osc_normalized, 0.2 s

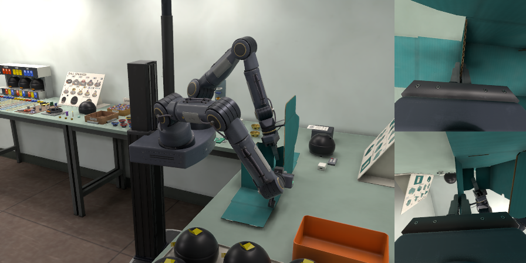R 521 -145 874, 11 98 -18, -99 11 -1, 6. L 476 102 846, 34 -6 -94, -10 -99 3, 2. Base. Camera 600 -1501 1475, -30 91 -30, 95 31 -1

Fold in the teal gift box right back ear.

[0.005, 0.001, -0.002, -0.004, 0.010, 0.000, 0.17, 0.000, 0.000, 0.000, 0.000, 0.000, 0.000, 1.00, 0.000, 0.000, 0.000]
